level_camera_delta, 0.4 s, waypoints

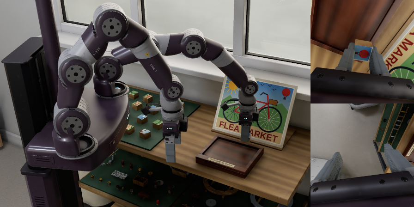R 12 834 1224, 0 100 0, 21 0 98, 94. L 303 998 1538, -1 100 0, 30 0 95, 35. Base. Camera 1085, -3 48 88, 100 6 0

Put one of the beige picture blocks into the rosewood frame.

R500500500 L526504483500532499492
